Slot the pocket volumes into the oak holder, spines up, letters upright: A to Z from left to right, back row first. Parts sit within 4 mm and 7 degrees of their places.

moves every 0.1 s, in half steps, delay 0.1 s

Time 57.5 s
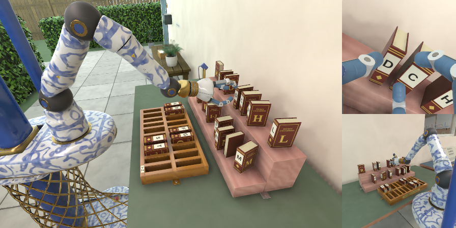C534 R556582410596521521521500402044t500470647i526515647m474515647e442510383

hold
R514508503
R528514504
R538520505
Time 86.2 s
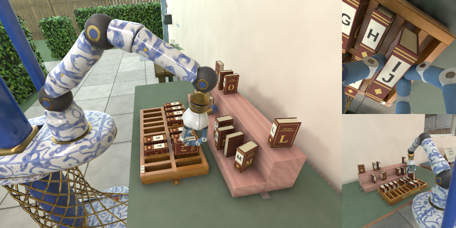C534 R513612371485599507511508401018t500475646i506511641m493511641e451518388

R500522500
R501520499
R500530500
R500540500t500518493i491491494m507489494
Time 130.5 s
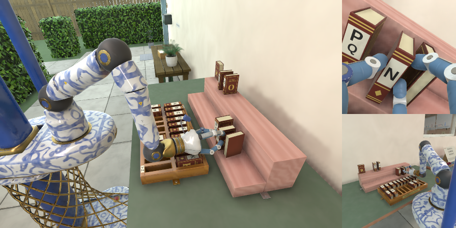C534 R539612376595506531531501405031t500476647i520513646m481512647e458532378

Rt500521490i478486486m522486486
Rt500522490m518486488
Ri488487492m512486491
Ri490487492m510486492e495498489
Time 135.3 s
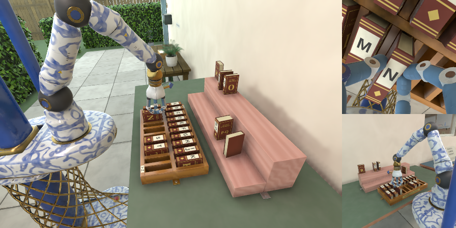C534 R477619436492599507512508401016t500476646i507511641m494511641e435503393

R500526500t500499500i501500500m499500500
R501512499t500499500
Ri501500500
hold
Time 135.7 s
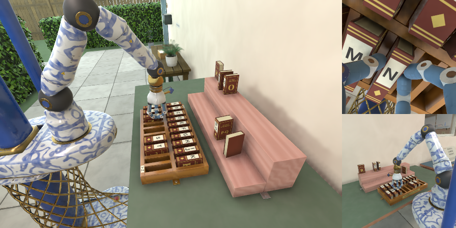C534 R477624436492599507512508401020t500474647i508512642m493512642e438505394

hold
Rt500497499i503502500m497502500
Ri504502500m496502500
Rt500497499m496502500
Rt500500501i507501502m492502502
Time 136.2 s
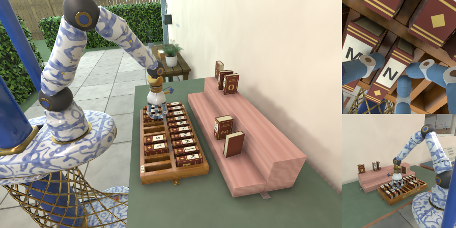C534 R477624436492599507512508401026t500471646i511513642m490513642e437505394

Rt500500501i505501502
R500498500t500501501
R500490500t500497500i507501502m493501502
R499480499500498494500t500498500i508501502m492501502e485488493
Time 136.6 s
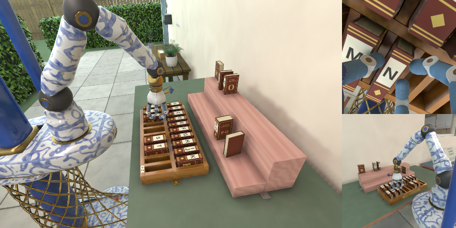C534 R477624436492599507512508401032t500472647i516514644m484515644e437505394

R506470500503490483500i508501502m493500502e466476493
R517464500507480469500m495500502e443466498
R538456502511474454500e435464498
R565448507517472445500i502500501
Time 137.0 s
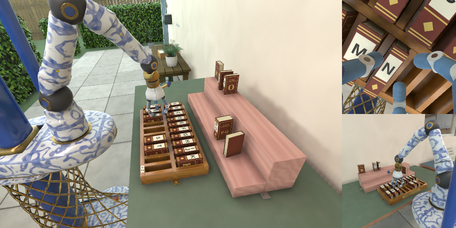C534 R482615437514598513527508404043t500470647i525515646m475515646e426498393

R587446508519476444500m499500500
R602448508520482445500
R609448510521490447500
R613448512521498450500
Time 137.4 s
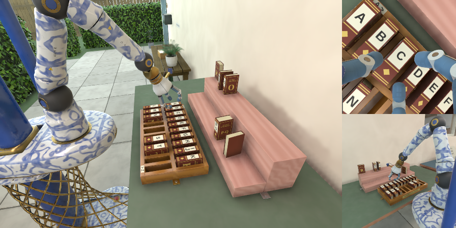C534 R504603439549582530544507410044t500470647i526515647m474515646e422496391

R614452513523504451500
R614454513521510452500
R616454512518518450500
R614458513517524448500
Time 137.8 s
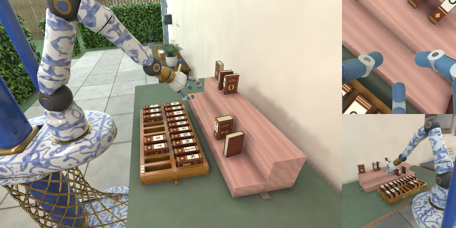C534 R526593443572558537542506409044t500470647i526515647m474515646e427498396

R604466511513526452500
R589478509508524456500
R568488508507520466500
R544500505505514479500
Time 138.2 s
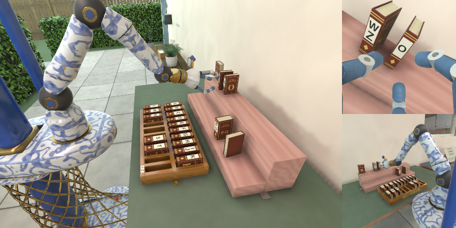C534 R550585445593526526526503404044t500470647i526515647m474515646e441508410

R524504502502508487500
hold
hold
hold
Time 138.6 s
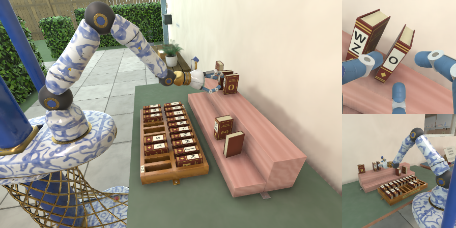C534 R553585445595520523523503403044t500470647i526515647m474515646e443510412

R513508502
R528516504
R540520504
R541522505t500503500i497499500m502499500
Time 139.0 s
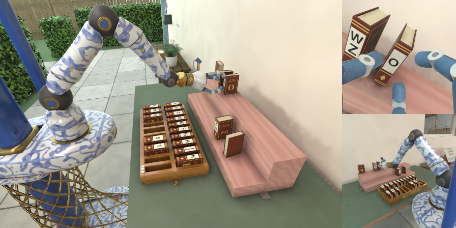C534 R558588446595520523523503403044t500470647i526515647m474515646e447514412

R531518504t500509500i492496500m507496500
R521510502t500512500i489494500m510494500
Rt500502499i497498499m503499499
Rt500507496i491494495m509494495
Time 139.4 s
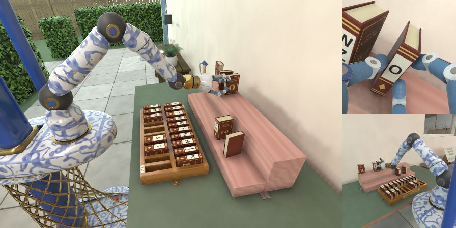C534 R563590447595520523523503403030t500477647i519512647m480512647e451518413

Rt500514493i485490491m516489491
R500500500t500518492i482488489m519487489
Rt500518491i488489492m512489492
Rt500519492i488489492m511489492
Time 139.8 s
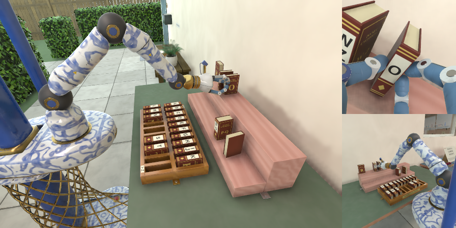C534 R563590447595520523523503403016t500477646i508510642m492510642e451519413

R497498500i491489494m509489494
R490490498498500504500
R480482497498500510500t500518492i492489493m509489493
R462474492498500521500
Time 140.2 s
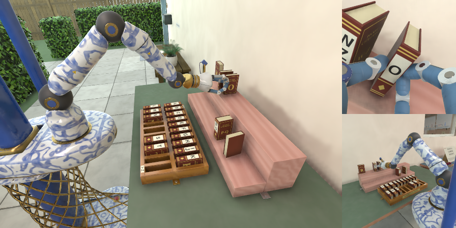C534 R561589446594524523523503403015t500478646i506510642m493510642e448515412

R440470486495500535500
R414472482493500548500
R396480477493500556500
R388490474493502559500
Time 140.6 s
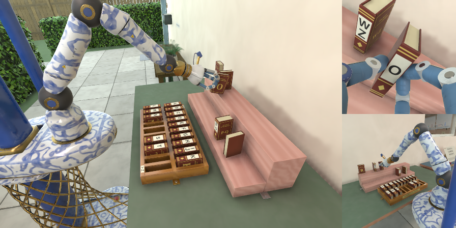C534 R543584442581554521522505403015t500478646i506510642m493510642e431501410

R386496473491502558500
R385500474493500556500e432470501
R385506471493500556500
R386512467491502558500
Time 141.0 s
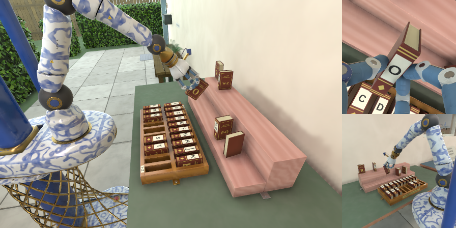C534 R517586436553583517519508402015t500478646i506510642m493510642e415493410

R386518473491502558500
R389526473491500558500
R393534472491500558500
R400548473491502558500
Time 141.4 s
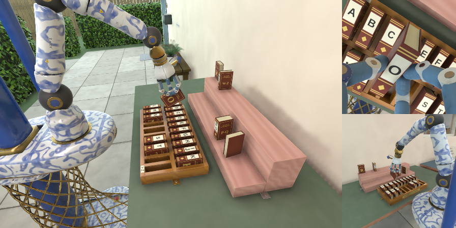C534 R492592430514598511514509401015t500478646i506510642m493510642e412492408

R410560478491502555500
R435568484493500545500
R462572489496500534500
R483558494497500520500
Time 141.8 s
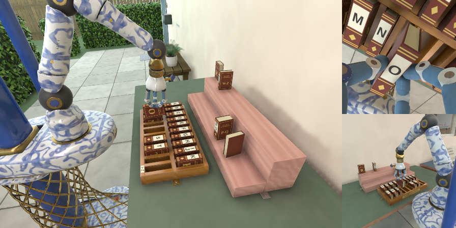C534 R476607426481598506511508401015t500478646i506510642m493510642e423497412

R496536498498500507500
R497516500
hold
R500500500
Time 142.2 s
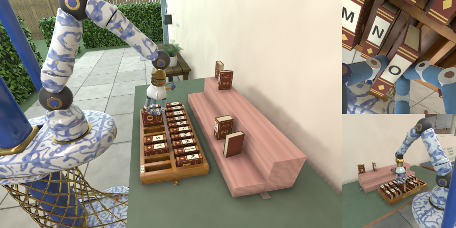C534 R475612426478597505511508401015t500478646i506510642m493510642e427499413

hold
R500502500
R500510500
R500520500501498499500
R500524500
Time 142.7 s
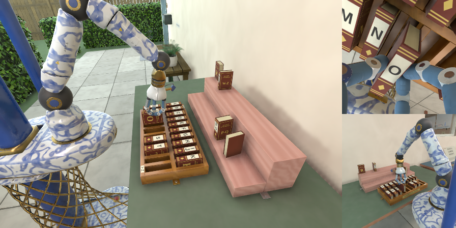C534 R475613426478598505511508401015t500478646i506510642m493510642e427499413

R499522499
R499530499
R500540500t500514494i493492495m507492495
R500536500t500505498i498497498m502497498
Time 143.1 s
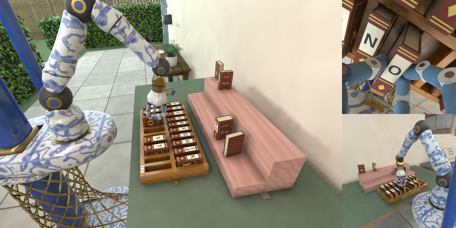C534 R475620426479598506512508401015t500478646i506510642m493510642e430501414

R501526499t500499500i501500500m499500500
hold
R500502500
hold
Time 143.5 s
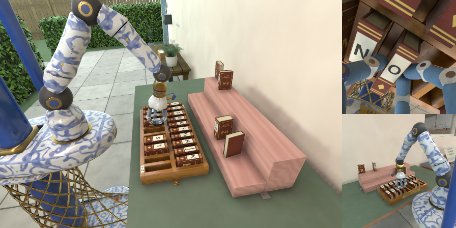C534 R475625426479598506512508401018t500475647i507511642m492511642e434504415

hold
Rt500499499i502501500m498501500
Rt500498499i504502500m497502500
Rt500498499m496502500
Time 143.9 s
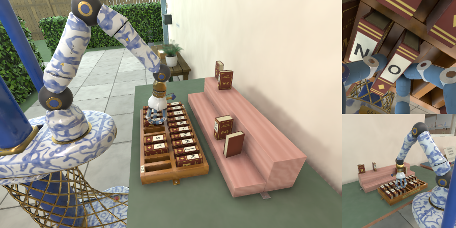C534 R475625426479598506512508401020t500475646i508511642m491511642e434504415

Rt500498500i502501500m498501500
hold
R500498500
R500496500t500496501i506502502m494502502
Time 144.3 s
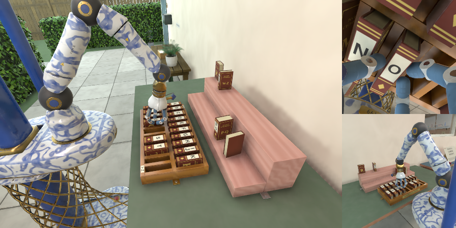C534 R475625426479598506512508401024t500473646i511513642m489513642e434503415

R500488500501502499500t500490501i515505503m485505503
R500478497502506493500t500488501i518506504m483506504
R502474496503516480500t500488501i514504503m486504503
R506474492504524466500t500491500i509502501
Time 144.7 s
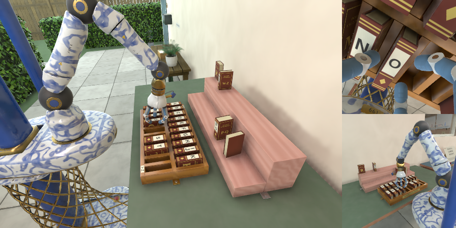C534 R476621425486599508506509401053t500462647i527518646m472518646e428500413

R520474481501532455500t500496500i505501501
R535474470499536446500t500503500m498500500
R549476459495532442500t500505500
R559478452490526440500
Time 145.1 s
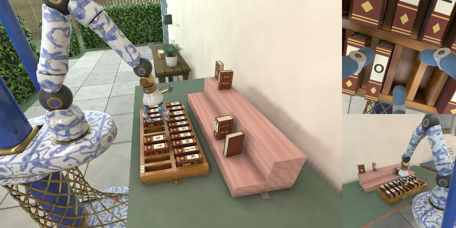C534 R484615419527596507485511402059t500461647i532519647m469518647e415493409

R569482448489516439500
R577484444486506439500
R581486437485496440500
R582486436486486442500
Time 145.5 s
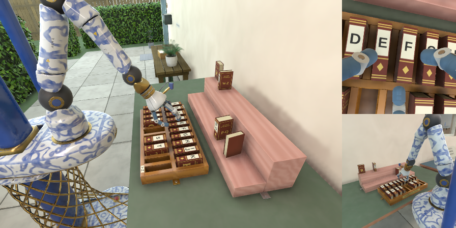C534 R502610407566575497484510402058t500462647i532519647m468518647e417494411

R582490439489476442500e591540483
R582492441492468442500e608558475
R578496448494464445500
R572500451499462449500
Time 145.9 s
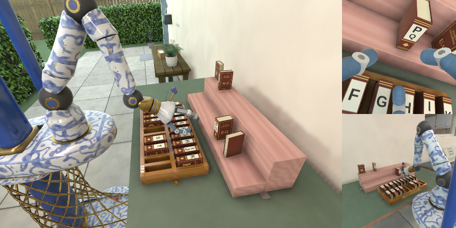C534 R520607394590541511509506401058t500463647i532519647m468518647e438505404

R559504461501464455500
R546506473504468463500
R533508485504478475500
R521510494502488487500
